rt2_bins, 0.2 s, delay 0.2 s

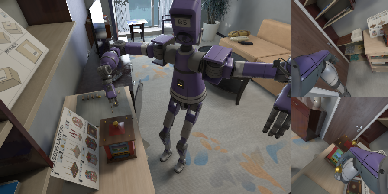R 426 -263 210, -2 -2 -100, 49 87 -3, 18, tips 15 32 123, 23 65 125, 5 65 124, -10 42 56. L 300 500 462, 0 0 -100, -100 0 0, 96, tips 15 12 123, 21 -106 124, 4 -106 125, -13 -107 122. Base. Camera 860 422 893, -57 -53 -63, -66 75 -4

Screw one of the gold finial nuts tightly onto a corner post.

0 136 158 149 128 129 146 246 128 128 128 128 128 128 128 128 128 128 128 128 128 128 128 128 128 128 0 128 128 128 128 128 128 128 128 128 128 128 128 128 128 128
